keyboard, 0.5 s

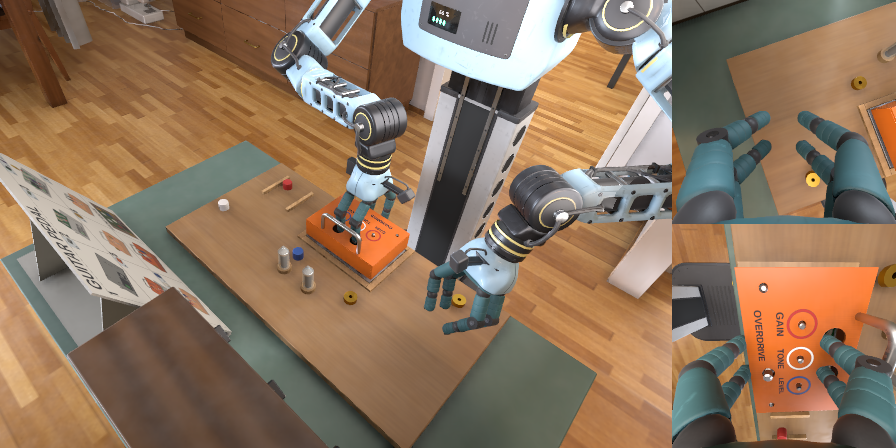R 85 588 602, -2 100 -2, -68 -3 -74, 72, tips 19 -44 131, 19 44 131, -19 44 131, -19 -44 131. L 199 546 363, -38 91 -19, -45 0 89, 28, tips 19 22 131, 19 -22 131, -19 -22 131, -19 22 131. Base. Camera 665, 4 71 71, 100 -5 0

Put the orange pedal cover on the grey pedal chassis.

R> f8 x15
